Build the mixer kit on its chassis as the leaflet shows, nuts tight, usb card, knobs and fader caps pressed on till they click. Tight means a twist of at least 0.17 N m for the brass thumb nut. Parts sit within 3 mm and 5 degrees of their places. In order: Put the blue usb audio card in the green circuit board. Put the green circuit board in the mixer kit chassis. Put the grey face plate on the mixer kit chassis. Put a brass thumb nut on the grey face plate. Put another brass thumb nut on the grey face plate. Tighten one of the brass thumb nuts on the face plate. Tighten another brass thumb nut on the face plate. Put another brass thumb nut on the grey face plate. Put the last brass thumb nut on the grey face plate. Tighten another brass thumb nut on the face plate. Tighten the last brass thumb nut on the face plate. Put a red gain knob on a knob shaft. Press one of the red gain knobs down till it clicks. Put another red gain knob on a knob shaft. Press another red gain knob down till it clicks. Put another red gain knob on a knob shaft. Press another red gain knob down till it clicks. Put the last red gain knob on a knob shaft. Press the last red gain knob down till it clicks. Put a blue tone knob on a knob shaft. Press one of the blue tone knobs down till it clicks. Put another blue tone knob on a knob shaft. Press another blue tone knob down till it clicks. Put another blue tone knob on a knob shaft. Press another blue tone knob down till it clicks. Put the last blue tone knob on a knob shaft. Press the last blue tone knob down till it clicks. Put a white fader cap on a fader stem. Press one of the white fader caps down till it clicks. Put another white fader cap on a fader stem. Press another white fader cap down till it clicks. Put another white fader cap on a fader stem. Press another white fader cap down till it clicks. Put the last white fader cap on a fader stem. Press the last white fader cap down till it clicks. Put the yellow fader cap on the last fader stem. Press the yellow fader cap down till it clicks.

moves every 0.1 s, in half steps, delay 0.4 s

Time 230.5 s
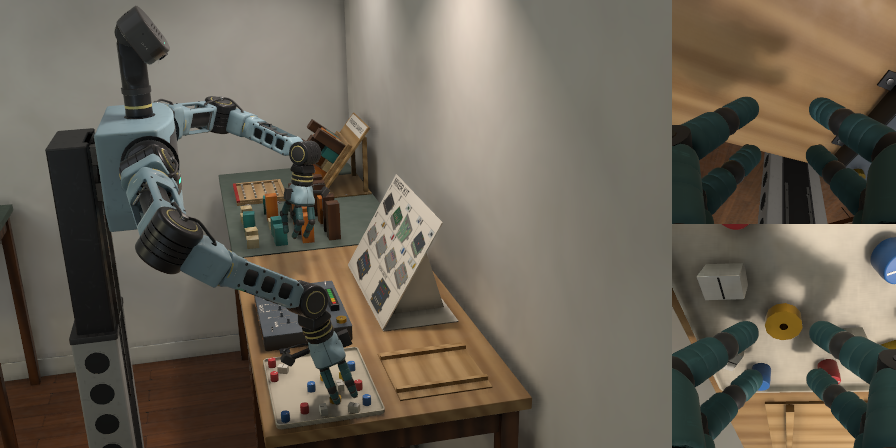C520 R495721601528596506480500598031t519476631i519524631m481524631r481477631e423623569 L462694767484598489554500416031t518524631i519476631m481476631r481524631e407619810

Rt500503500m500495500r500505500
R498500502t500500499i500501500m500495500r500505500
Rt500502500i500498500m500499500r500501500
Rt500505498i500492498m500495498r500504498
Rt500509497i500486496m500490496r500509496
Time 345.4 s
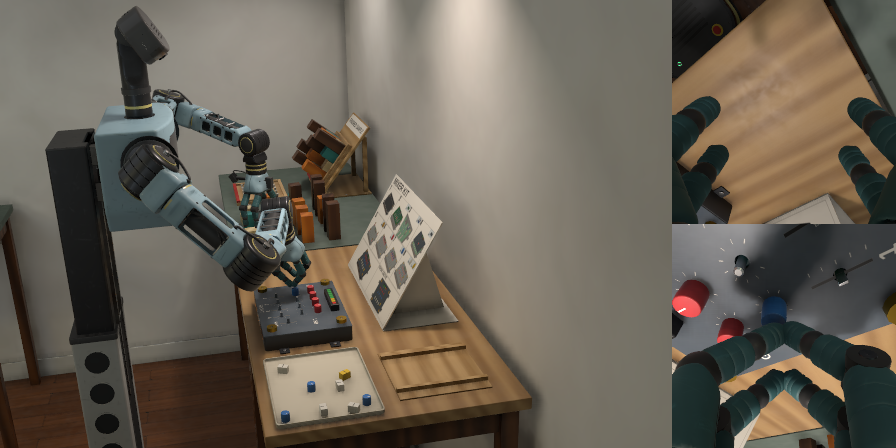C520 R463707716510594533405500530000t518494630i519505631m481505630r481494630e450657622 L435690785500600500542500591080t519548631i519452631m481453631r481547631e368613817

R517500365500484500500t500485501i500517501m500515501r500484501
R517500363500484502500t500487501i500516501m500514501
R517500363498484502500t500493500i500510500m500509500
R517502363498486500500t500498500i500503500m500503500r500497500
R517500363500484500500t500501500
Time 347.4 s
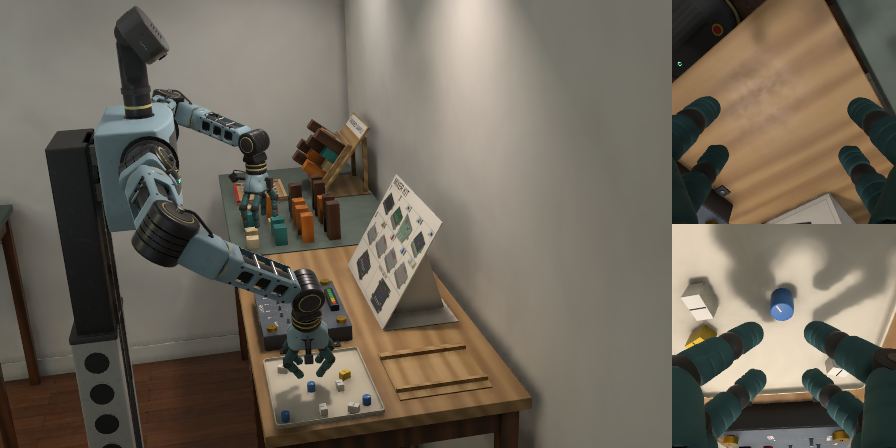C520 R477715615497594535400500491025t518479631i519520631m481520631r481479631e422620568 L435689785500600500542500591080t519548631i519452631m481453631r481547631e369613817

hold
R498500502
hold
R498500502
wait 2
R497504504
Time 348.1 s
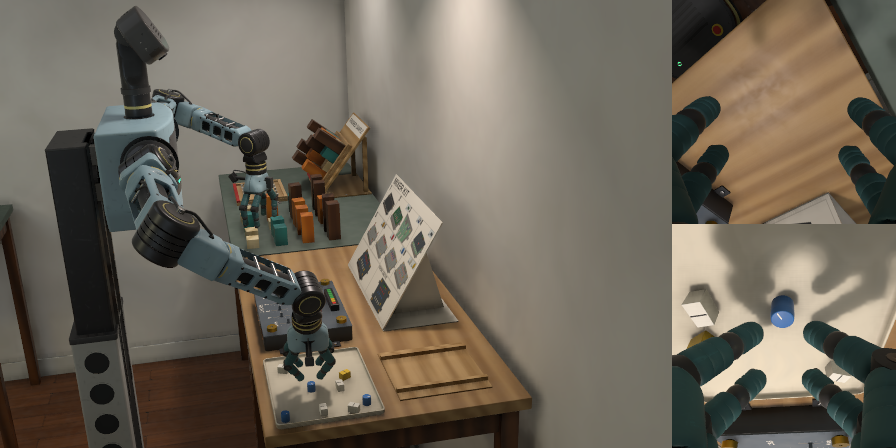C520 R478715615497594534400500491024t518479631i519520631m481520631r481479631e422620568 L435689785500600500542500591080t519548631i519452631m481453631r481547631e369613817

R499508506
R498516508
R499522506
R499522504500502500500
R498520500
R498514500
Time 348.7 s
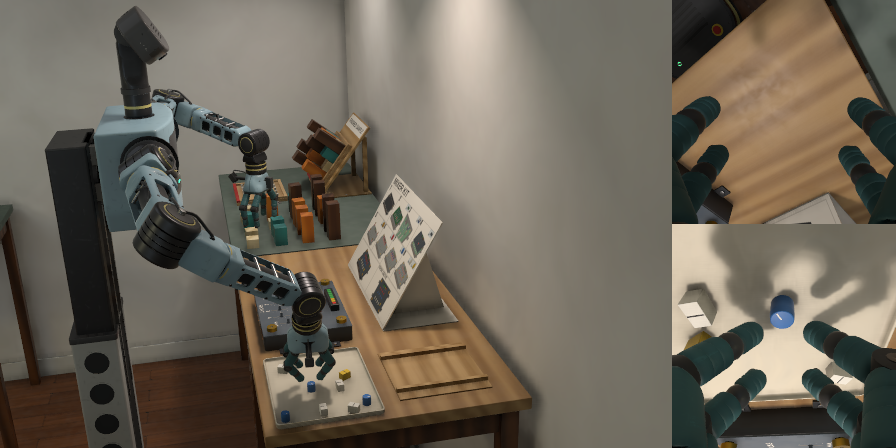C520 R477716616497594534400500491024t518479631i519520631m481520631r481479631e423621569 L435689785500600500542500591080t519548631i519452631m481453631r481547631e369613817

R498508500t500505500i500495500m500495500r500505500
R498504500
Rt500505500i500495500r500505500
Rt500505500i500495500m500495500r500505500
Rt500502499i500497499m500498499r500502499
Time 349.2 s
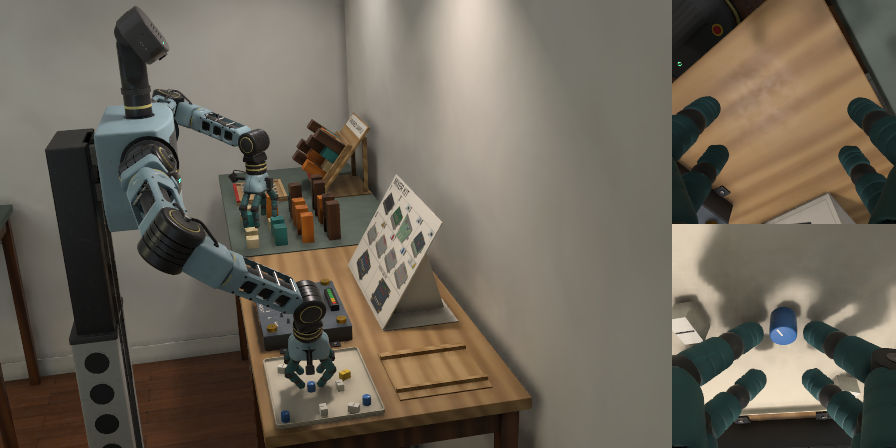C520 R478721616497594534400500492024t518480631i519520631m481520631r481480631e424624570 L435689785500600500542500591080t519548631i519452631m481453631r481547631e369613817

Rt500506497i500491496m500492497r500507497
Rt500509496i500485494m500488495r500512495
Rt500510496i500484493m500487494r500513494
Rt500510496i500484493r500510496
Ri500484493m500493497
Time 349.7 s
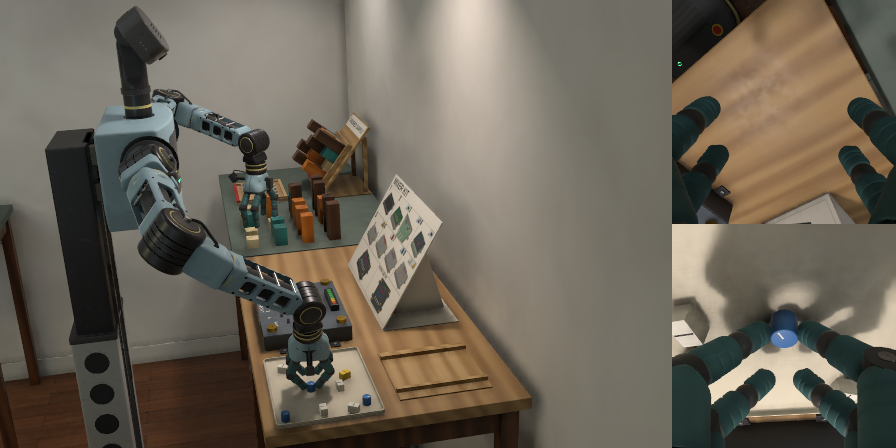C520 R478721616497594534400500492015t518485631i519516631m481514630r481486631e424624570 L435689785500600500542500591080t519548631i519452631m481453631r481547631e369613817

hold
hold
R498496502
R497482504500498500500
R496464511500496500500
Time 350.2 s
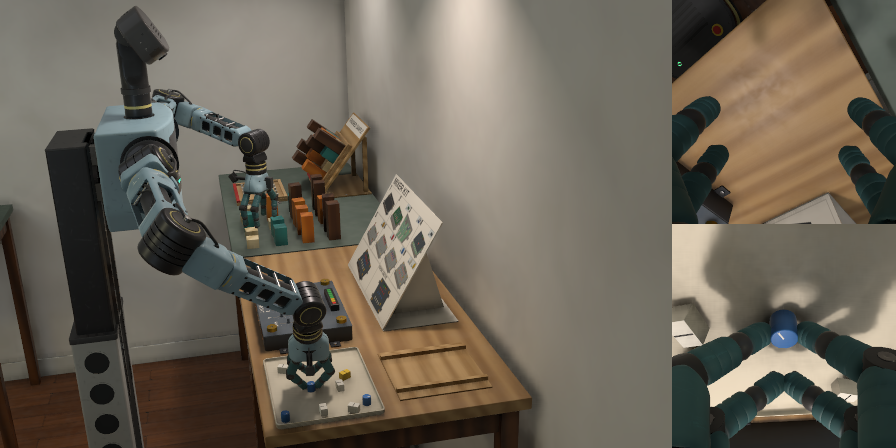C520 R478721616497594534400500492012t518486630i519514631m481506627r481494628e424624570 L435689785500600500542500591080t519548631i519452631m481453631r481547631e369613817

R493438535500486500500
R487422565500476500500
R480430598500464500500
R475450624500454500500e544532525
R474474640500448502500
R475488644502446500500
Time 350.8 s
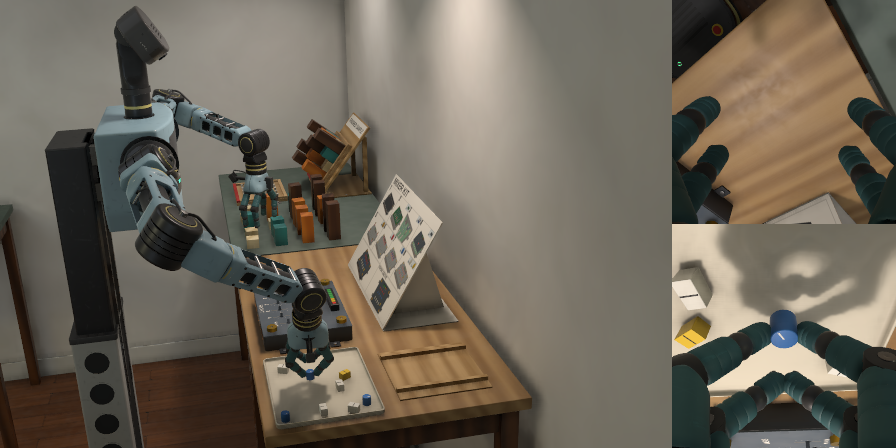C520 R477714620496594534401500486012t518486630i519515631m481506628r481494628e423622569 L435689785500600500542500591080t519548631i519452631m481453631r481547631e369613817

R475496644502446500500
R474498642502446500500
R474498642502446500500
R474498642502448500500
R474498642500448498500
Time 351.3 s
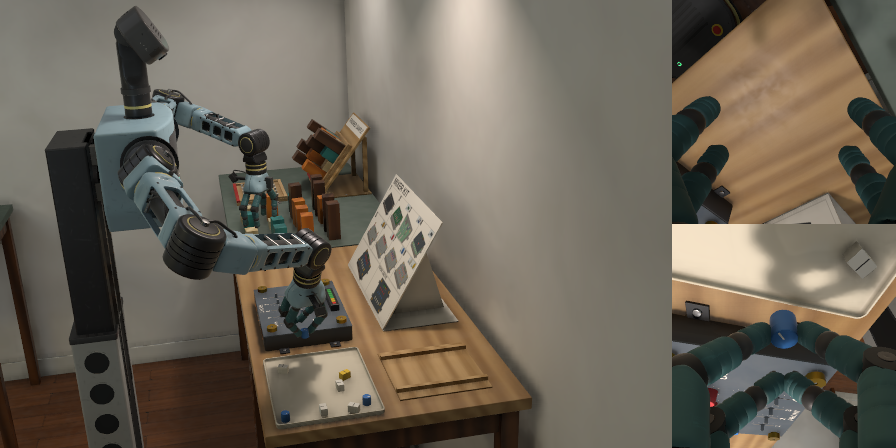C520 R471705649483594530413500451012t518486630i519515631m481506628r481494628e433629575 L435689785500600500542500591080t519548631i519452631m481453631r481547631e369613817

R474498640500448498500
R476498632500450498500
R478498620502454498500
R481498592502464498500
R488498561502476498500
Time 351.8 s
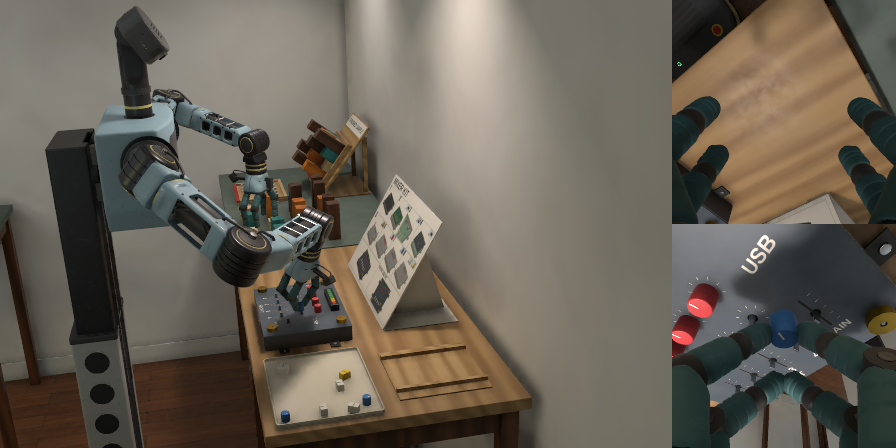C520 R466705682472594520441499419012t518486630i519515631m481506628r481494628e450644598 L435689785500600500542500591080t519548631i519452631m481453631r481547631e368613817

R492498529
R496498509500496498500
hold
hold
hold
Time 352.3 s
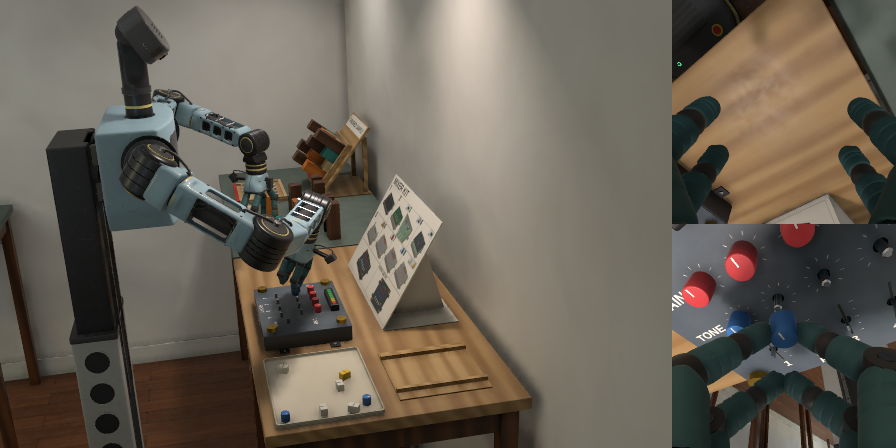C520 R462705704467594511468500405012t518486630i519515631m481506628r481494628e458647624 L435690785500600500542500591080t519548631i519452631m481453631r481547631e368613817

R498500498
R498504498498500502500
R500508498496498501500
R500512498493498503500
R500512498493496503500
R498512498494498501500
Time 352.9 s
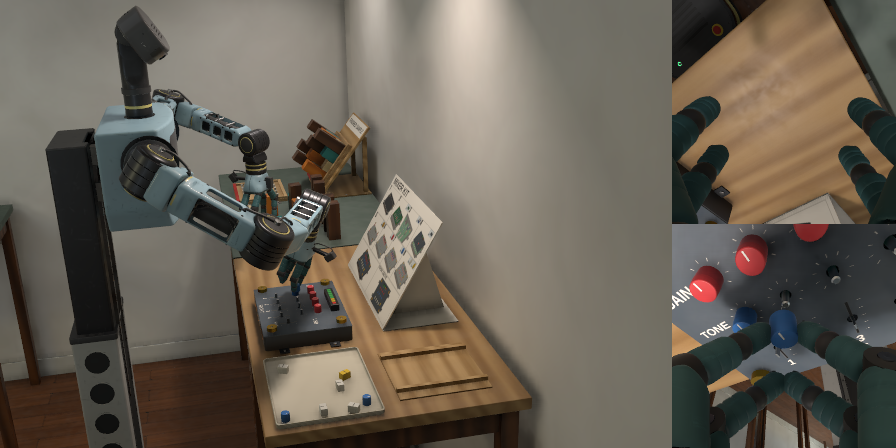C520 R462705705468594511468500405012t518486630i519515631m481506628r481494628e458647626 L435689785500600500542500591080t519548631i519452631m481453631r481547631e368613817

R498510498494498501500
R499510496
R498510498
R498512498
R498512498
